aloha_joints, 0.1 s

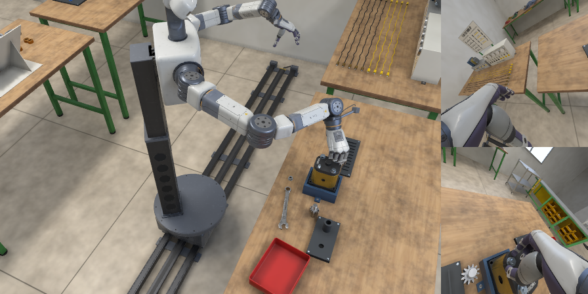R joints 81 53 -86 76 50 -96 108, 616 -482 180, 2 1 -100, 8 -100 0, 12, tips 15 28 124, 15 65 126, 7 43 73, -10 40 66, -22 40 59. L joints 69 45 -53 108 52 -93 49, 591 205 298, 0 0 -100, -100 0 0, 96, tips 15 12 123, 21 -106 124, 4 -106 125, -13 -107 122, -28 -104 102. Torso joints 816. Base. Camera 9 -1438 1372, 9 68 -73, 99 -17 -3
[1.206, 0.778, -0.917, 1.888, 0.901, -1.618, 0.859, 1.00, 0.015, 0.012, 0.123, 0.021, -0.106, 0.124, 0.004, -0.106, 0.125, -0.013, -0.107, 0.122, -0.028, -0.104, 0.102, 1.407, 0.924, -1.496, 1.319, 0.876, -1.681, 1.884, 0.12, 0.015, 0.028, 0.124, 0.015, 0.065, 0.126, 0.007, 0.043, 0.073, -0.010, 0.040, 0.066, -0.022, 0.040, 0.059, 0.816, 0.000, 0.000, 0.000]

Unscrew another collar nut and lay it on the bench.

[1.204, 0.779, -0.918, 1.891, 0.899, -1.617, 0.861, 1.00, 0.015, 0.012, 0.123, 0.021, -0.106, 0.124, 0.004, -0.106, 0.125, -0.013, -0.107, 0.122, -0.028, -0.104, 0.102, 1.404, 0.777, -1.461, 1.071, 0.932, -1.877, 2.126, 0.05, 0.014, 0.032, 0.124, 0.015, 0.060, 0.126, 0.007, 0.044, 0.075, -0.010, 0.040, 0.066, -0.021, 0.039, 0.060, 0.817, 0.000, 0.000, 0.000]
